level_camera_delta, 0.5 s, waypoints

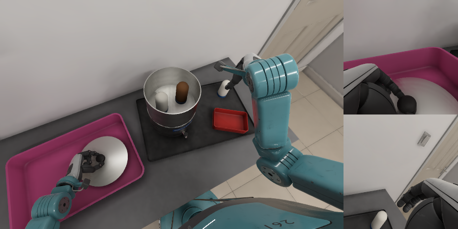R 210 393 329, -11 97 23, 55 -14 83, 60, tips 15 10 124, 21 84 126, 4 84 125. L -284 660 117, 45 83 34, 60 0 -80, 16, tips 15 -26 124, 15 -69 125, 6 -45 63. Base. Camera 707, 2 90 44, 100 -2 0

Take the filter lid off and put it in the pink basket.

R500500500500500500501t500500500i500501500m500500500 L500503500500500500505t500503500i499497500m500500500
